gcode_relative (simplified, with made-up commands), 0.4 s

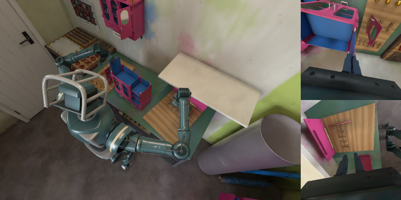R 468 -336 388, 22 11 -97, -97 11 -21, 20. L 493 299 380, 44 -3 -90, 7 100 0, 3. Base. Camera -45 -447 1234, 43 28 -86, 59 -81 3

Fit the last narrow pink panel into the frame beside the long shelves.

T2 G91 G1 X-0.3 Y0.5 Z-72.6 A0.0 B0.0 C0.0 S0.0
